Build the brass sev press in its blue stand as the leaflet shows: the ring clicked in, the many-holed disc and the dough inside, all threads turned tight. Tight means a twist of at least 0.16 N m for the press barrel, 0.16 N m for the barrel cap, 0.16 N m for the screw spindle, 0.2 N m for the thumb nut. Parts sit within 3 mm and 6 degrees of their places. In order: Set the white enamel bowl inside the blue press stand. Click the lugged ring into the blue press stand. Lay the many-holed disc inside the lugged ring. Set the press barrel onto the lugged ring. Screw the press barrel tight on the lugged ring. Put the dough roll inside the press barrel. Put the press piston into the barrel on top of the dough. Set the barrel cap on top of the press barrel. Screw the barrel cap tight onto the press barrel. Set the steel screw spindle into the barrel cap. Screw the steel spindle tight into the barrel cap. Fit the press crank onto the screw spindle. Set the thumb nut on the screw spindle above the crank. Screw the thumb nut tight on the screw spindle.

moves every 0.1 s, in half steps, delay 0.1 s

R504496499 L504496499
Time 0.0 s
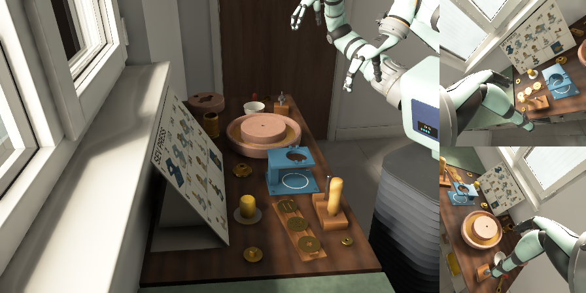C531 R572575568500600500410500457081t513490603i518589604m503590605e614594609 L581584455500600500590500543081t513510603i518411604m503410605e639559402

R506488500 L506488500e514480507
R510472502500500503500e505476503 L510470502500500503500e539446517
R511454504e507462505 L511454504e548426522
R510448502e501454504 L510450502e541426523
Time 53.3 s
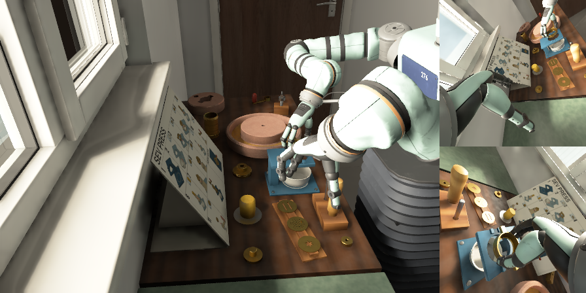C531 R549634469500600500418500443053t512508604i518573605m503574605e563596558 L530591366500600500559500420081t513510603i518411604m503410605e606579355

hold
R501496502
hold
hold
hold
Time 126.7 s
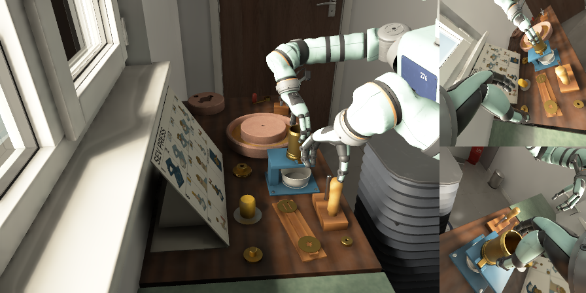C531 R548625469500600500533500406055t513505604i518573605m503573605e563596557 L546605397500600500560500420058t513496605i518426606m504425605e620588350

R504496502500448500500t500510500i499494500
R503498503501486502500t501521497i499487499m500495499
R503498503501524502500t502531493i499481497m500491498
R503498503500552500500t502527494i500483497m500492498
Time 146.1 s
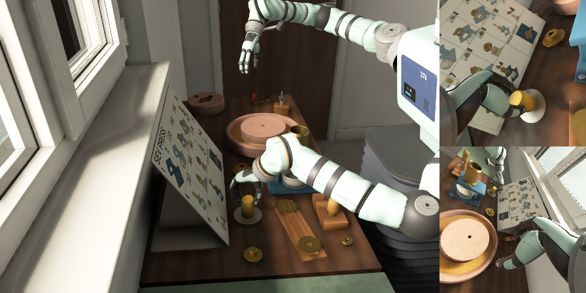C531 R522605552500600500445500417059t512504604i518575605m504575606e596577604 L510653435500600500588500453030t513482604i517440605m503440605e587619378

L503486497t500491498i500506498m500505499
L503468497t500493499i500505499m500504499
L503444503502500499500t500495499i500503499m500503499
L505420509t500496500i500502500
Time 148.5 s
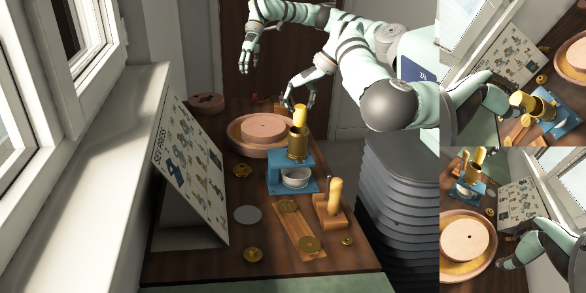C531 R522605552500600500445500417059t512504604i518575605m504575606e596577604 L548604469500600500600500502030t512484604i518441605m504441605e570570395

Lt501494499
Lt501495499i500502499
Lt500497499m500502499
hold
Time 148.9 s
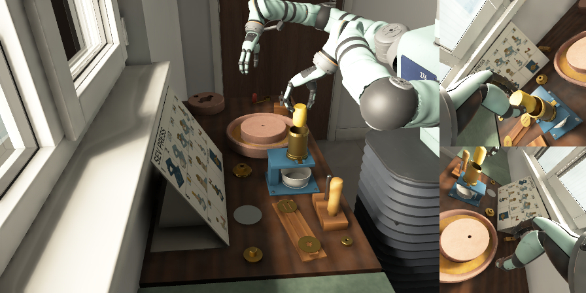C531 R522605552501600500445500417059t512504604i518575605m504575606e596577604 L548604469500600500600500503030t513484605i518441606m504441606e570570395

hold
L500508497t500491499i499504500m500503499
L499520498t501486498i499507499m500504499
L499524498t501484497i499508498m500505498
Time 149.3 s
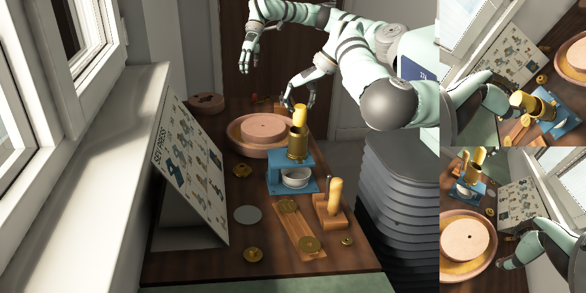C531 R522605552500600500445500417059t512504604i518575605m504575606e596577604 L547605469500600500600500503031t513484604i518441605m504441605e570571395

L502524499t501488497i500508498
L502524499t500491499i500506499m500504499
L504524499t500494499i500504499
L504524499t500495499m500503499
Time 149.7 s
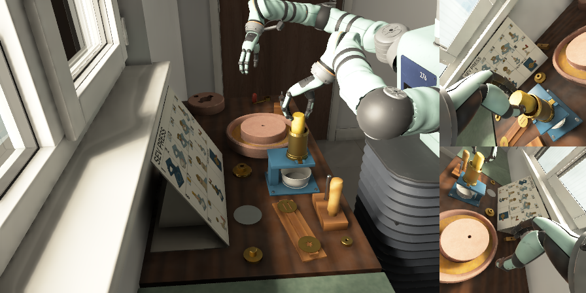C531 R522605552501600500445500417059t512504604i518575605m504575606e596577604 L547611469500600500600500503029t513482604i518441605m503441605e569575395

L502522499t500496499i500502499m500502499
L502520499t500497500i500501500e497532500
L503520497t500497500m500501500e499530498
L503512497t500499500i500501500m500501500
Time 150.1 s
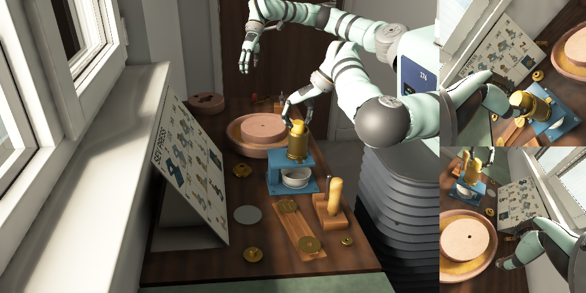C531 R522605552500600500445500417059t512504604i518575605m504575606e596577604 L547617469500600500600500503030t513484604i518441605m503441605e569580395

Lt500500499i500501500m500499500
Lt500501500i500499500
Lt500501500i500498500m500498500
Lt500502500i500497500m500497500
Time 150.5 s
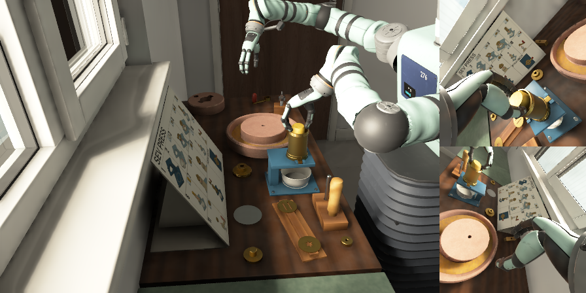C531 R522605552500600500445500417059t512504604i518575605m504575606e596577604 L547619469500600500600500503033t513485604i518440605m503440605e569581395

Lt500505500i500493500m500493500
Lt500508500i500490500m500488500
Lt500506500m500487500
Li500495500m500494500
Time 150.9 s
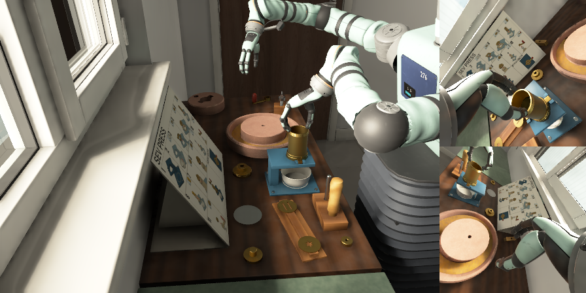C531 R522605552501600500445500417059t512504604i518575605m504575606e596577604 L547619469500600500600500503044t513490605i518434605m503434605e569581395

hold
Lm500501500
hold
Lm500501500
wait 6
L503478497
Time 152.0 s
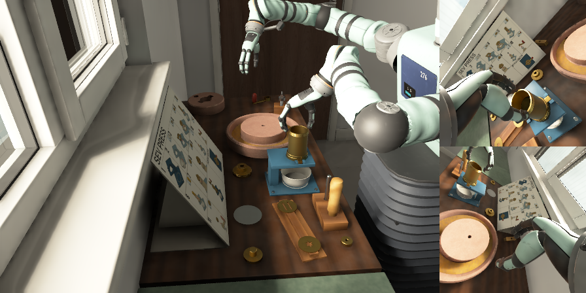C531 R522605552500600500445500417059t512504604i518575605m504575606e596577604 L547619469500600500600500503052t512493604i518429605m503428605e569581395

L500460494t500497500i500503500m500503500
L490462477t500492500i500508500m500508500
L479476452t500499500i500502500m500503500
L469506431t501488499i500507499m500504499
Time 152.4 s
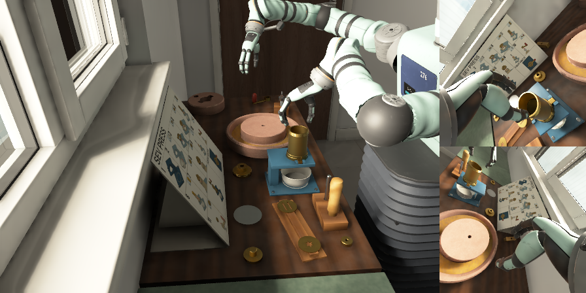C531 R522605552500600500445500417059t512504604i518575605m504575606e596577604 L546613467500600500600500503047t513491605i518432605m503431605e570578393

L463532421t500499500i500502500m500502500e533564437
L460542418t500496500i500505500m500505500
L460544418t500497500i500503500
L460544418m500501500
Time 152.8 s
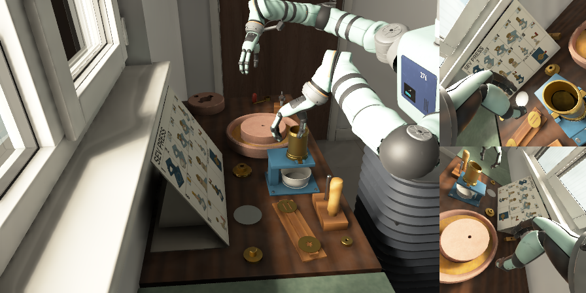C531 R522605552501600500445500417059t512504604i518575605m504575606e596577604 L537618451501600501600499503037t513485604i518437605m503436605e577588379

L463544418t501480495i499512497m500506498
L463544418t500499500i500501500m500502500
L460542418500500503500t500493499i500505500m500504500
L460542418t499508502i500495502m500499501
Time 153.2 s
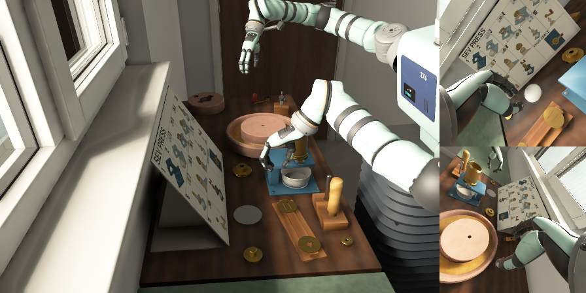C531 R522604552500600500445500417059t512504604i518575605m504575606e596577604 L528628433501600500600499503018t513473603i517445604m503441604e587597369

L462544419
L462544419
L460542421
L464538425
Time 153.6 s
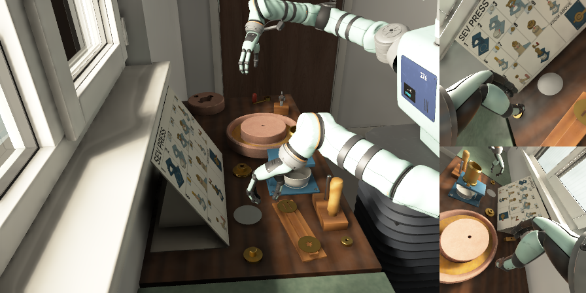C531 R522605552500600500445500417059t512504604i518575605m504575606e596577604 L519639415500600500600500502027t512480604i517441606m503440605e595602363

L468536433
L475526450
L485516468
L493506485
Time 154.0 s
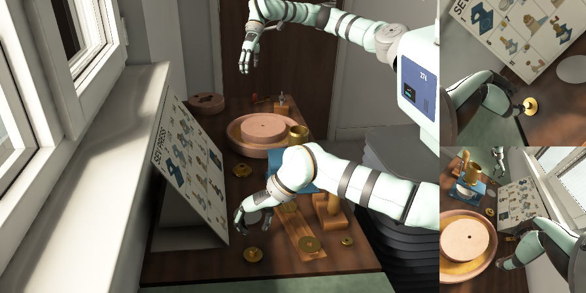C531 R522605552500600500445500417059t512504604i518575605m504575606e596577604 L511647401500600501600500502028t512481604i517440606m503440605e598605362

hold
hold
hold
L503496500
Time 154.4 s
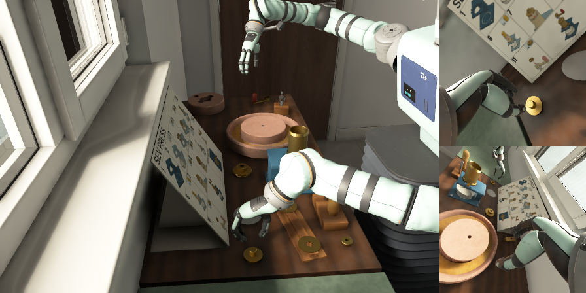C531 R522604552500600500445500417059t512504604i518575605m504575606e596577604 L510648399500600500600500503028t512481604i517440606m503440605e598605362

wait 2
L504516502
L504536502
L504546502499500498500
L504546502
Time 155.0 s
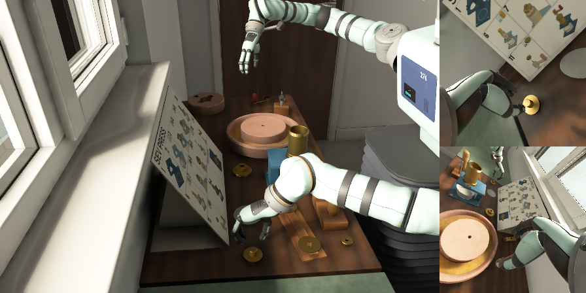C531 R522605552500600500445500417059t512504604i518575605m504575606e596577604 L510652399500600500600500503029t512481604i517440606m503440605e599607362

L503538500
L503526500
L503512500
hold
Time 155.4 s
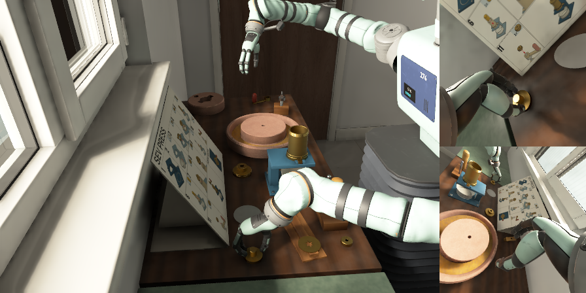C531 R522605552500600500445500417059t512504604i518575605m504575606e596577604 L510661399500600500600500503029t512481604i517440606m503440605e599612363

hold
Lt500496500i500504500m500503500
Lt500494500i500507500m500505500
hold
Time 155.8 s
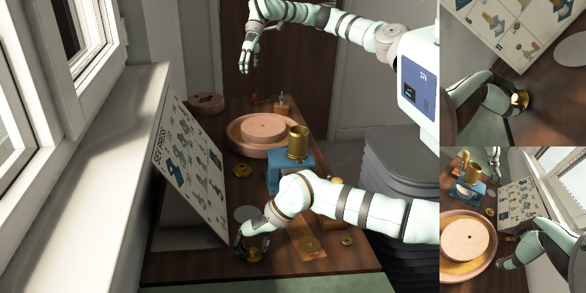C531 R522605552500600500445500417059t512504604i518575605m504575606e596577604 L511662399500600500600500503025t512479605i517442606m503441605e599612364

Lt500495500i500507499m500505500
Lt500496500i500503499m500505500
Lt500496500i500501500m500505500
Lt500501500m500505500
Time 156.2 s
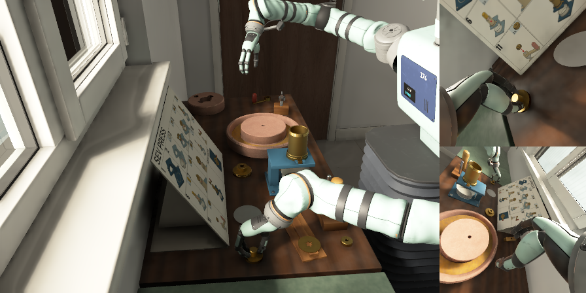C531 R522605552501600500445500417059t512504604i518575605m504575606e596577604 L510662399500600500600500503015t512475605i517447605m503448605e599612364

Lm500505500
Lt501492498i500506498m500501499
Lt501485496i500509497m500501498
Lt501487496i500507497
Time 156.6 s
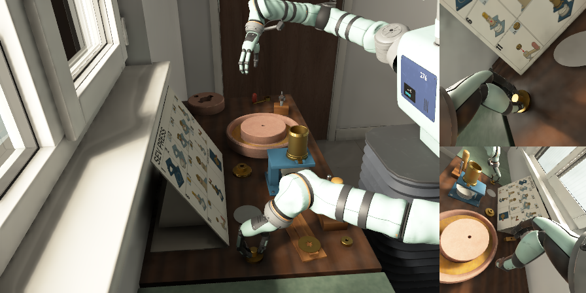C531 R522605552500600500445500417059t512504604i518575605m504575606e596577604 L510662399500600500600500503012t513474605i517448605m503450605e599612364

Lt501487496i500508498m500503499
Lt502488496i499508497
Li499509497
Lt502488496m501504498
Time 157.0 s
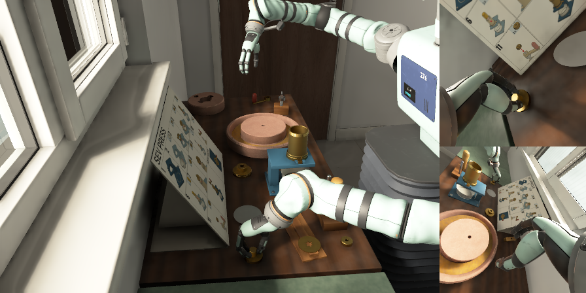C531 R522605552500600500445500417059t512504604i518575605m504575606e596577604 L511662399500600500600500503011t512472604i518448605m503450605e599612364

Lt502487496
hold
Li500510497
Lt502486496
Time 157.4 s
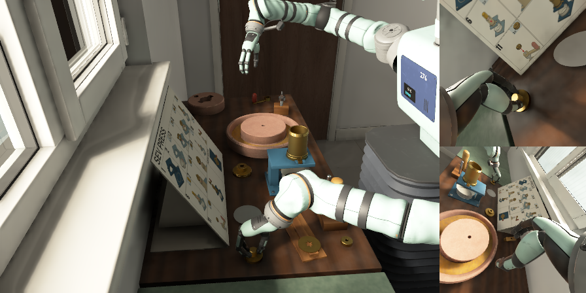C531 R522605552500600500445500417059t512504604i518575605m504575606e596577604 L510662399500600500600500503011t513473604i518448605m504450605e599612364

Lt502486495
Lt502485495
L502494499i499510496
L503476500i499511496m500504498
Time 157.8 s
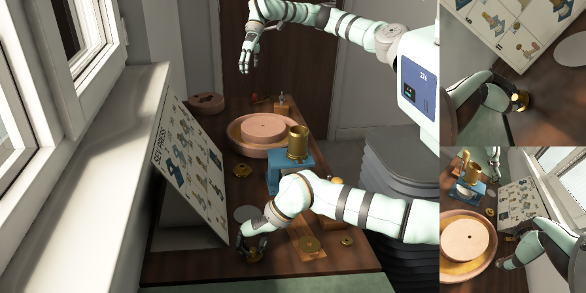C531 R522605552500600500445500417059t512504604i518575605m504575606e596577604 L511662399500600500600500503011t513472604i519448605m504450605e599612364

L504454505500502500500t502484494
L515438527500508500500m500505498
L530428553500516500500
L540430571500520500500t502484494i498512496
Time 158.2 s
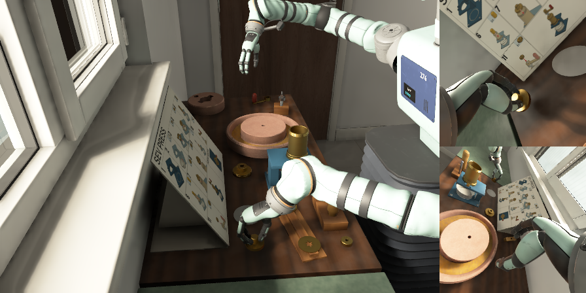C531 R522605552501600500445500417059t512504604i518575605m504575606e596577604 L513652403500600500600500498010t513472604i519448605m503450605e599608362

L543436580500522500500
L545440583500524500500
L547440584502526499500
L547440584502524499500
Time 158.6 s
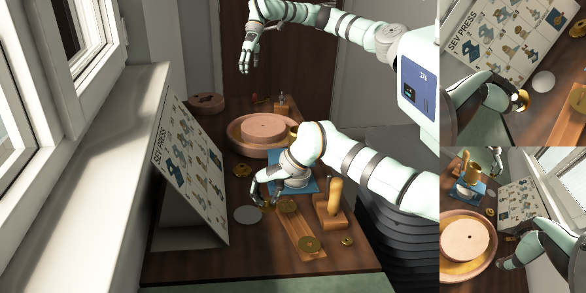C531 R522605552501600500445500417059t512504604i518575605m504575606e596577604 L522639420499600499598501482010t513472604i518448606m503450605e597603362

L547440584500524500500
L547440584500526500500
L547440584502526499500
L547440584500524497500
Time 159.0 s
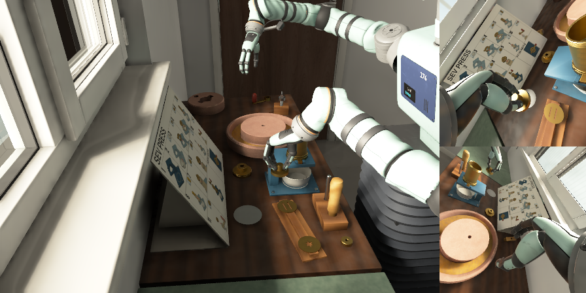C531 R522605552501600500445500417059t512504604i518575605m504575606e596577604 L532627438499600499593501464010t513472604i518448606m503450605e591598365

L547440584500524497500
L547440584502524499500
L545442583502524499500
L544448581500524500500e455478555
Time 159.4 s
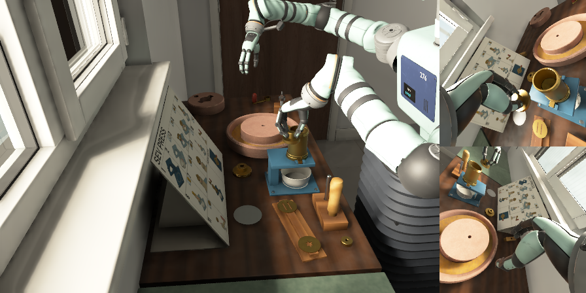C531 R522605552501600500445500417059t512504604i518575605m504575606e596577604 L542614456500600499585500448010t513472604i518448606m503450605e582591374

L542460572500522500500
L527492543502514499500
L511520512
L504518499
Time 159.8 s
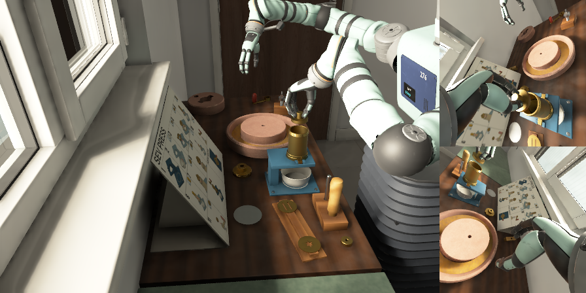C531 R522605552500600500445500417059t512504604i518575605m504575606e596577604 L548610469500600499578499438010t513472604i518448606m503450605e575587383

hold
L502498499501500502500
hold
hold
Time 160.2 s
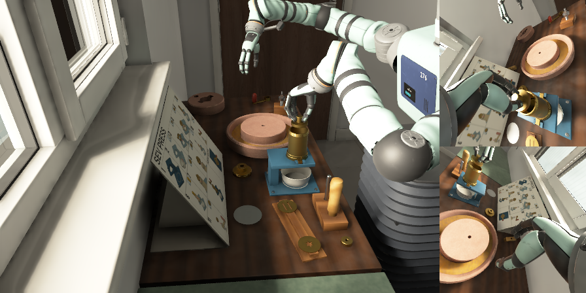C531 R522605552500600500445500417059t512504604i518575605m504575606e596577604 L548612469500600500578500437010t513472604i518448606m503450605e575589383

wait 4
L503496497
hold
hold
L502506499
L500516497
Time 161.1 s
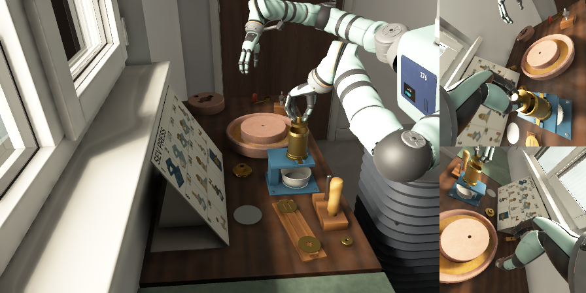C531 R522605552500600500445500417059t512504604i518575605m504575606e596577604 L548612469500600500578500437010t513472604i518448606m503450605e575590383

L500518497
L502514499
L503512500
L504512499
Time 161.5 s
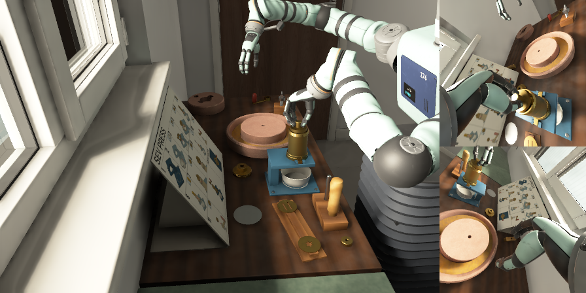C531 R522605552501600500445500417059t512504604i518575605m504575606e596577604 L548616469500600500578500437010t513472604i518448606m503450605e575593383

L503514497
L500512497t500488496i500510497m500503499
L502506499t500496499i500503499m500501499
Lt500501500i500499500m500500499
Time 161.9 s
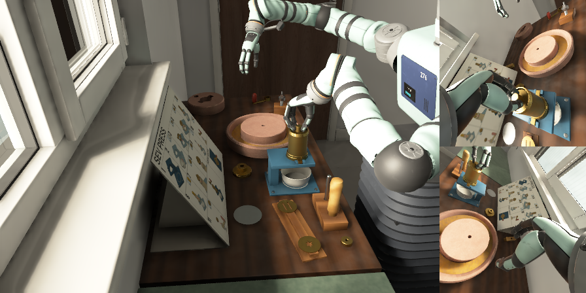C531 R522605552501600500445500417059t512504604i518575605m504575606e596577604 L548620469500600500578500437011t513472604i518448606m503450605e576595382

Lt500501500m500499500
Lt501502500i499498500m500498500
Lt501502500i500498500m500497500
Lt500505500i500496500m500494500
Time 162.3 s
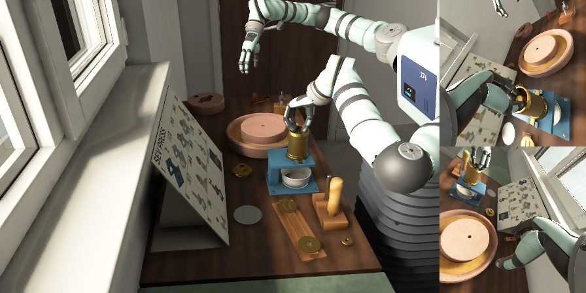C531 R522605552500600500445500417059t512504604i518575605m504575606e596577604 L548620469500600500578500437014t513474604i518446606m503449605e576595382

hold
Lm500496501
Lt499504500m500496501
Li500498500
Lt499505501m501495502
Lt499506501
Li500498500m501495502
L502498499t499506501m500495502
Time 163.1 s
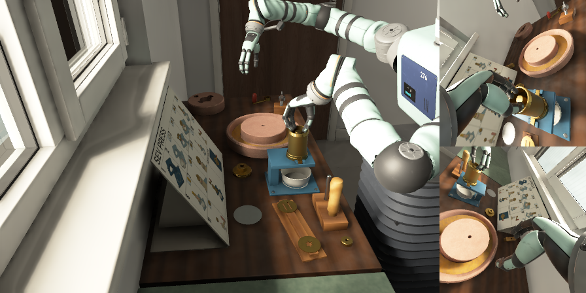C531 R522605552500600500445500417059t512504604i518575605m504575606e596577604 L548620469500600500578500438020t513476604i518443605m504444605e576595382

Lt499507501i500498500m500494502
hold
Lt499507501
Lt499508501m499493501
R502498496t501497500i500502500m500503500 L502496499
R500506484t501492500i500507500m500507500 L503480497t499509501
R497518469500498500500 L501462489i501498500m499493502
R494532447 L500460457500504500500t499504501i501500500m500499500
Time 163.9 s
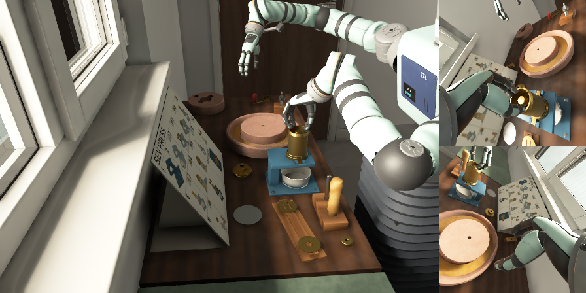C531 R521606550501600500445500417069t513499604i518580606m504580606e596577604 L548617468500600500578500438030t512483605i518441605m503439606e576594382

R492542430500498500500t500499500 L501468422500508500500t500497500i500501500m500504499e545496439
R490546421 L501476401500510500500t501494499e563506426
R489550417500496503500 L499482392500510500500t501495499
R489552417500496503500 L499484392500512500500
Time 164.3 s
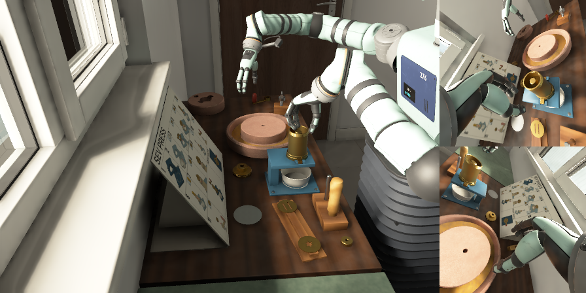C531 R519616535501600500446501416074t513496604i518582605m504582606e588582599 L547611451500600500574500433027t512481605i518442605m503441605e584591371

R490554419500496500500 L500484394500512500500
R487552418 L500484394500510500500
R487554418498498501500 L499484392499510498500e572492461
R487554418 L499484392499512498500
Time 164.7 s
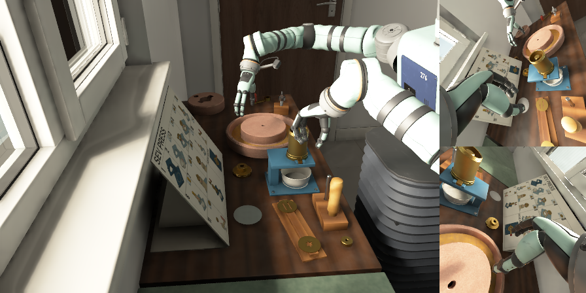C531 R515629517501600500449501414074t513496604i518582605m504582606e579590590 L547608428500600501568501427025t513480604i518442605m503442605e603589357

R489554420500498503500 L499486392497512500500
R489552420500496503500 L499486398497510500500
R489552420 L499486408499508498500
R489550427500498500500 L501490431500506500500
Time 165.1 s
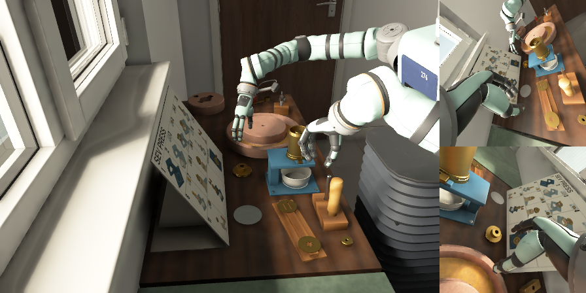C531 R512641499501600500451500413074t513496604i518582605m504582606e571598577 L546605406500600500562500421025t513480604i518442605m503442605e617586351

R490544434500498500500 L502492453500506500500
R492532451498498501500 L503494479
R495522470 L502496496497500500500
R499510487
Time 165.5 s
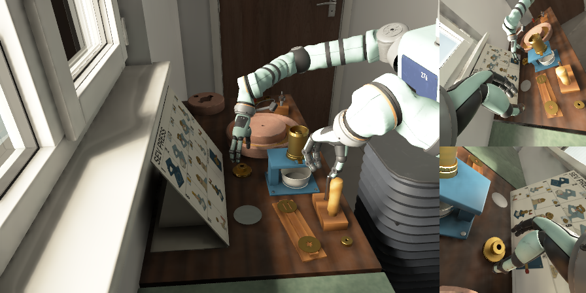C531 R510650485501600500452501412074t513496604i518582605m504582606e566603563 L545605397500600501559501419025t513480604i518442605m503442605e621584350

hold
R503496503 L504496502
hold
hold
hold
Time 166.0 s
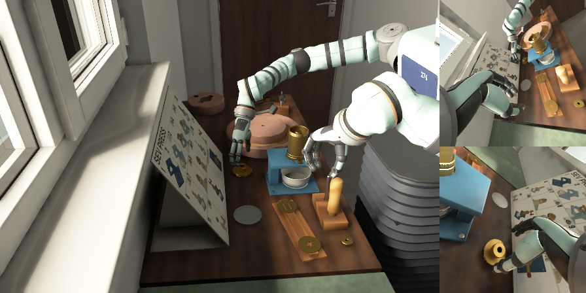C531 R509651484501600500452500412074t513496604i518582605m504582606e566604562 L546604397500600500559500420025t513480604i518442605m503442605e621584350

hold
R501496504 L504498505
R502496506 L502498506
L504496505
hold
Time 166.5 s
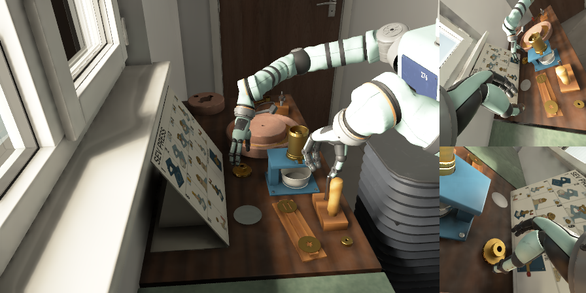C531 R509651485501600500452500412074t513496604i518582605m504582606e566604562 L545605397500600500559500420025t513480604i518442605m503442605e621584350

hold
hold
R501510502
R500524500500500503500
R501532502
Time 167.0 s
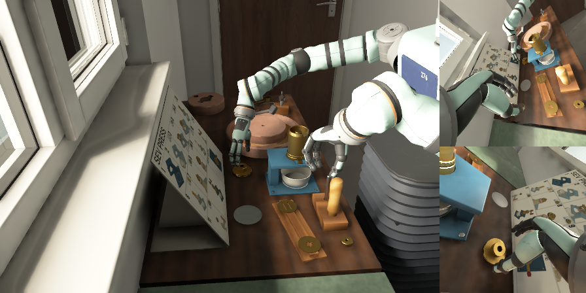C531 R509652485501600500452500412074t513496604i518582605m504582606e566605562 L546604397500600500559500420025t513480604i518442605m503442605e621584350

R501534502e501514492
R503534500
R504530502
R503524503
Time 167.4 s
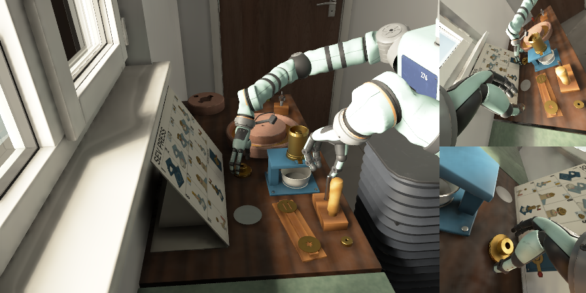C531 R509660485500600500452500412074t513496604i518582605m504582606e567609561 L546605397500600500559500420025t513480604i518442605m503442605e621584350

R501516502
R501506502
R503500503
hold
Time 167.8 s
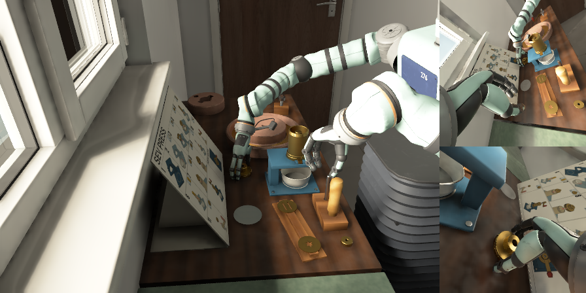C531 R509664485500600500452500412074t513496604i518582605m504582606e567611560 L546604397500600500559500420025t513480604i518442605m503442605e621584350

Rt500506500i500495500m500495500
Rt500512500i500489500m500489500
Rt500512500i500489500m500489500
Rt500505500i500498500m500499500
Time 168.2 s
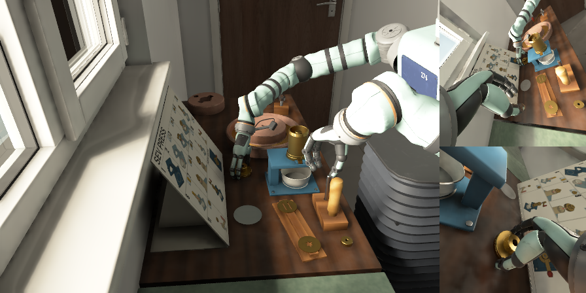C531 R509664485499600500452500412059t513504605i518575606m504576606e567611560 L546604397500600500559500420025t513480604i518442605m503442605e621584350

Rt501518499i499490500m500496499
Rt502534494i499479498m500491499
Rt503542488i499471495m500486497
hold
Rt503541487i499469493m500484497
Rt503537490i499473496m500486498
Rt502531493i499477497m500489499
Rt502523496i499483498m500492499
